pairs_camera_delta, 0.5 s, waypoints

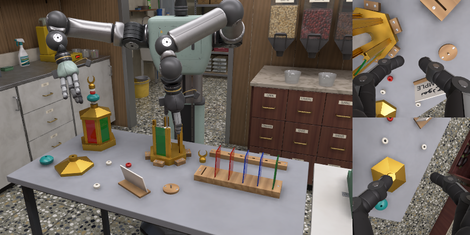R -374 -71 1192, 34 94 5, 12 1 -99, 53, tips 0 -36 145, 23 103 129, 0 35 147, -23 103 129. L 2 36 1159, 9 86 50, 19 48 -86, 20, tips 0 20 144, 23 -100 131, 0 -18 146, -23 -103 129. Base. Camera 1489, -2 -93 -36

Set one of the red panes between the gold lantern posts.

R: position x=-2 y=+0 z=+1 rotation rx=+0.0 ry=+0.1 rz=-0.1 grip=+1 thumb thumb_x=+0 thumb_y=+0 thumb_z=+0 index index_x=+0 index_y=+0 index_z=+0 middle middle_x=+0 middle_y=+0 middle_z=+0 ring ring_x=+0 ring_y=+0 ring_z=+0 | L: position x=+125 y=+34 z=-18 rotation rx=-1.2 ry=-44.0 rz=-17.3 grip=+1 thumb thumb_x=+0 thumb_y=+1 thumb_z=+0 index index_x=+0 index_y=-2 index_z=-2 middle middle_x=+0 middle_y=+0 middle_z=+0 ring ring_x=+0 ring_y=+1 ring_z=+0 | base forward=+0 left=+0 turn_left=+0.0
